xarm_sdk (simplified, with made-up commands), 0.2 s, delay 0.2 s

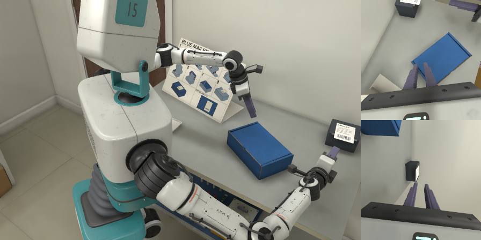R 763 -211 125, 90 43 -12, 13 -1 99, 24. L 606 94 159, 36 -21 -91, -50 -87 0, 20. Base. Camera -132 -754 951, 34 72 -61, 91 -42 1
right.set_servo_cartesian([763.4, -210.7, 125.0, 96.7, -4.0, 115.0])
right.set_gripper_position(159)
left.set_servo_cartesian([606.1, 94.5, 158.8, 179.7, -24.7, -30.0])
left.set_gripper_position(135)
base.move(0.0, 0.0, 0.0)

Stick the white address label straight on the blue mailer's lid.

right.set_servo_cartesian([780.6, -215.4, 120.3, 96.2, 1.2, 116.7])
left.set_servo_cartesian([605.9, 94.5, 158.8, 179.9, -24.6, -29.9])
base.move(0.0, -0.1, 0.0)
